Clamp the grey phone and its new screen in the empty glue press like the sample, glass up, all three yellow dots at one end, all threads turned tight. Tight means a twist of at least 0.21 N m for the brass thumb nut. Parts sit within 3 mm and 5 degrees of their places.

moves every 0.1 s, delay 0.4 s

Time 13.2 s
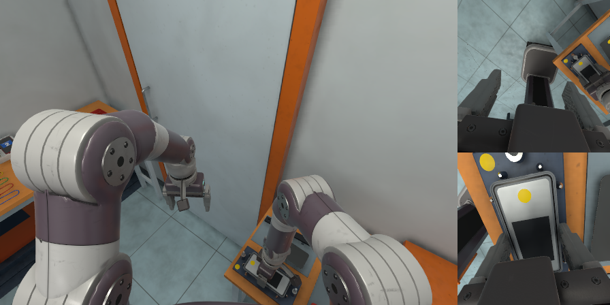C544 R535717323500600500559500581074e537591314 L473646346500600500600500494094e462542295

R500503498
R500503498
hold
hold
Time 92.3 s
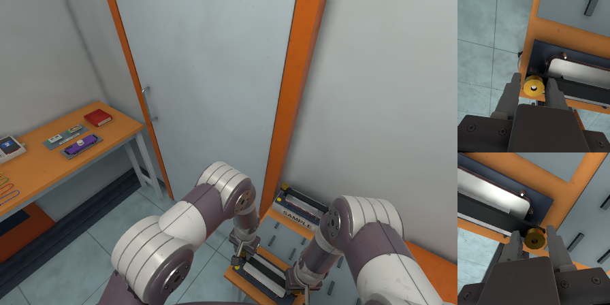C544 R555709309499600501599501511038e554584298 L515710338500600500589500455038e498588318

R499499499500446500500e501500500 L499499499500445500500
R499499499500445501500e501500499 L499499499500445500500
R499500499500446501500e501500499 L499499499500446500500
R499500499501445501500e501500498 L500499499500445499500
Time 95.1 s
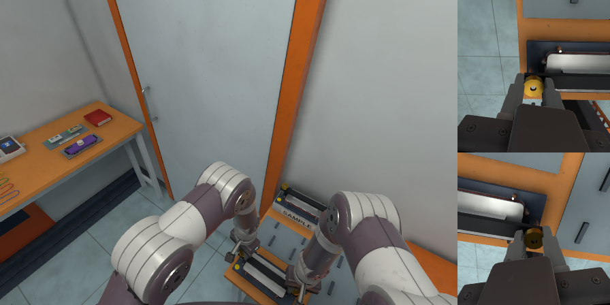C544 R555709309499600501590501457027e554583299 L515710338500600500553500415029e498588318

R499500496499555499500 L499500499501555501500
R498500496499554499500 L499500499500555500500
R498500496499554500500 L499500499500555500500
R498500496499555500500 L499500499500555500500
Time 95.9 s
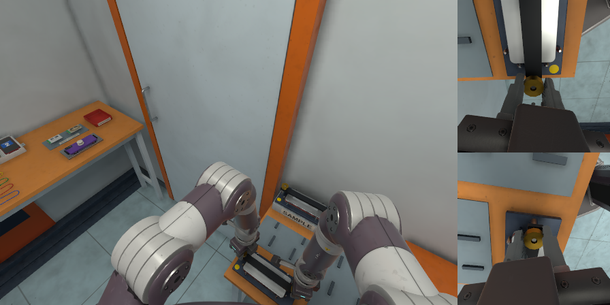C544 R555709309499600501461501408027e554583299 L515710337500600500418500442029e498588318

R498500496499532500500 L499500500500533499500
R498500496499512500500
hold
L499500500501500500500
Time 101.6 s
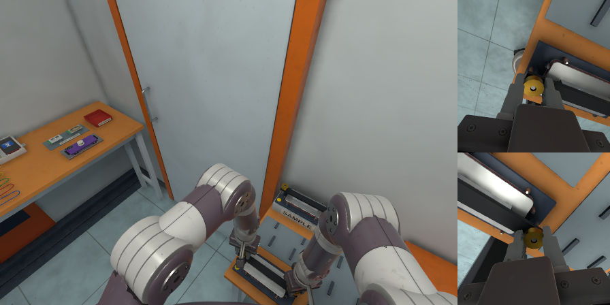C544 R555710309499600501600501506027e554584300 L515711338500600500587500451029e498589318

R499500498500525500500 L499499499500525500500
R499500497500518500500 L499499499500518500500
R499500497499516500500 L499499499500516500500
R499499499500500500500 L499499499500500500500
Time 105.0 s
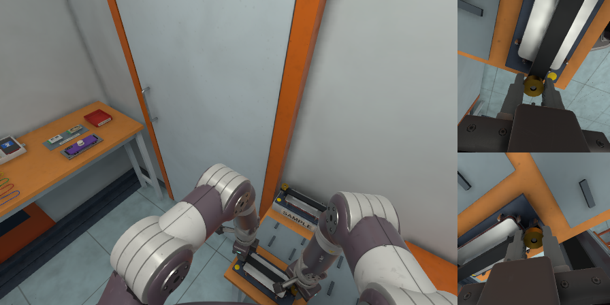C544 R555710309498600501553502415027e555584300 L515711337500600500456500410029e498589318

L499499499500517500500
L499499499500517499500
L499499499500517499500
L499499499500516500500
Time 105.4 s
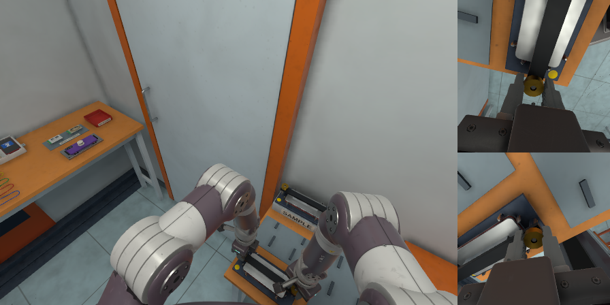C544 R555710309498600501553502415027e555584300 L515711337500600500444500417029e498589318

L499499499500516500500
L500499499501516500500
L499499499501517500500
L499499499500494500500
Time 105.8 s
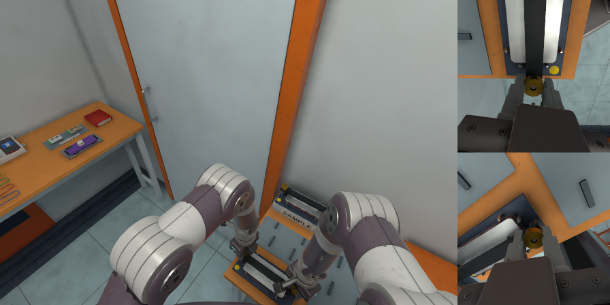C544 R555710309498600501553502415027e555584300 L515711337500600499426500433028e498589318

hold
hold
hold
hold
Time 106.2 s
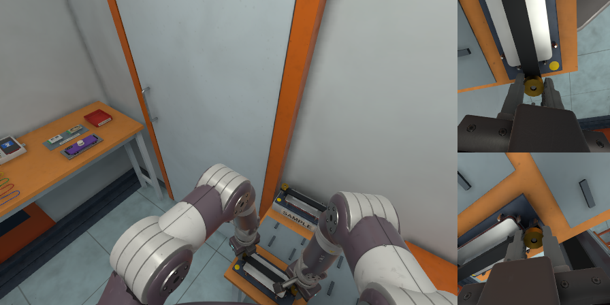C544 R555710309498600501553502415027e555584300 L515711338500600500414500449028e498589318

L499499499500502500500
L499499499500505500500
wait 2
R499499499500503500500
R499499499500505500500
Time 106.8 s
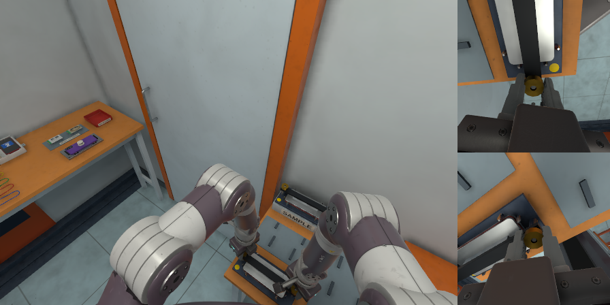C544 R555710309498600501553502415027e555584300 L515711338500600500420500441027e498589318

R499499499500505500500
hold
hold
R499499499500502500517 L499499499500501500517
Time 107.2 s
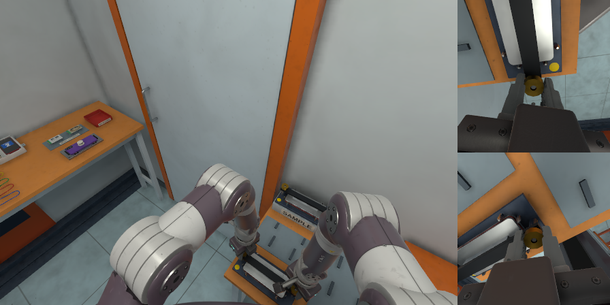C544 R555710309498600501552502415027e555584300 L515711338500600500418500443027e498589318

hold
hold
hold
R500495499500500499500 L499495499
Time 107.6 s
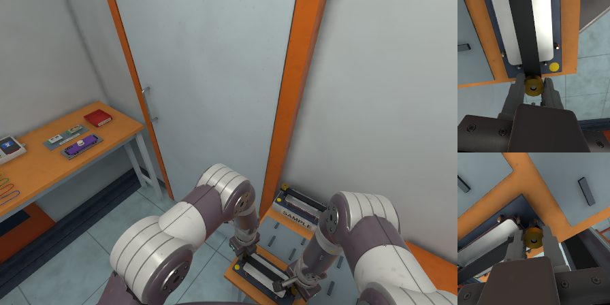C544 R555710309498600501550502413027e555584300 L515711338500600500418500443027e498589318

R500488499500500498500 L499488499
R499478499 L499478499
R499468499 L499468499
R499461500 L499461499
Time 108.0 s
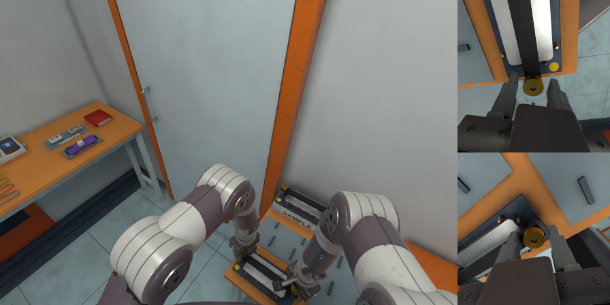C544 R555710309498600501548501412044e555584300 L515711338500600500417500444044e498589318

R499459500 L499459499
R499465500 L499464499
R499474500 L499473500
R499484499 L499484500
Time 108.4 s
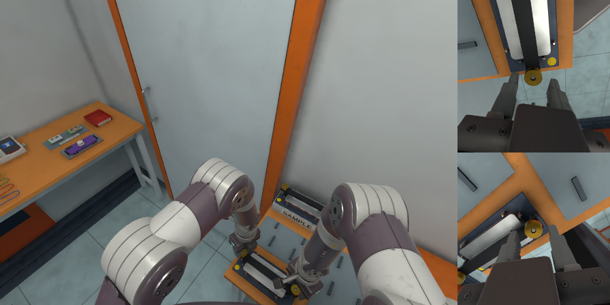C544 R555702309500600501548501412044e554576299 L515702337500600500417500444044e496581316

L499493499
hold
L500499499
R500499499
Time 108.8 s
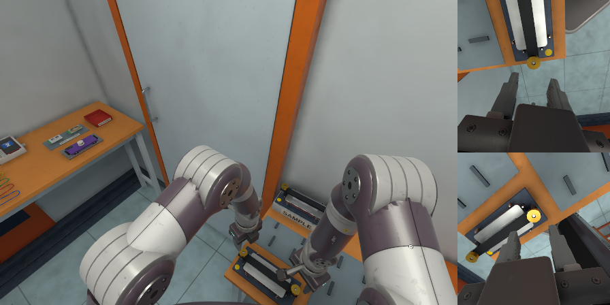C543 R555686309500600501548501412044e554560300 L515687338500600500417500444044e492569311

hold
hold
hold
hold
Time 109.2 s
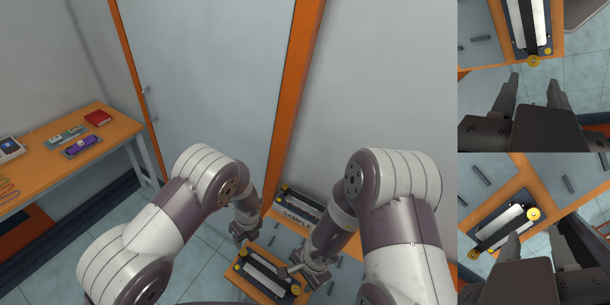C544 R555685309500600501548501412044e554559300 L515686338500600499417500444044e492569310

hold
hold
hold
hold
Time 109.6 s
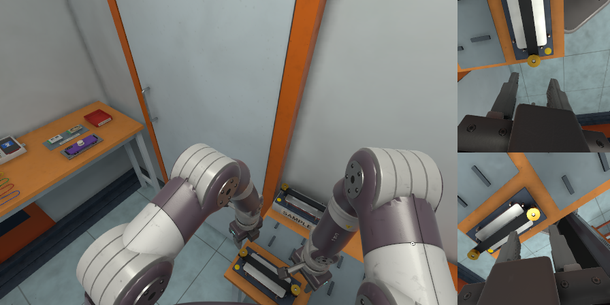C544 R555685309500600501548501412044e554559300 L515686338500600499417500444044e492569310

hold
hold
hold
hold
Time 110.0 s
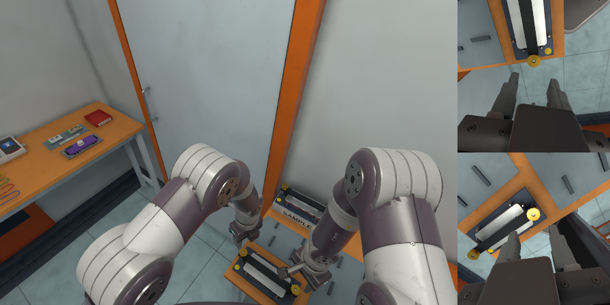C544 R555685309500600501548501412044e554559300 L515686338500600499417500444044e492569310

done
